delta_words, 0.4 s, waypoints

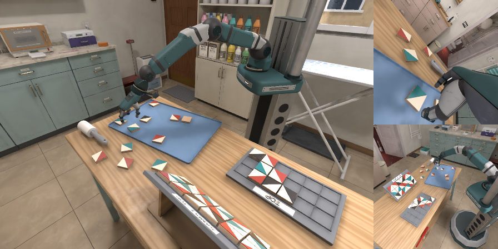R -283 488 743, -13 98 16, -77 0 -63, 39, tips 15 9 124, 15 84 126, 6 44 74. Base. Camera 554, 0 58 82, 100 1 0

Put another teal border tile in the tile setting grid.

R right 7 down 41 near 7 tipaway 0 close 1t500502500i500500500m500500499 B500500500
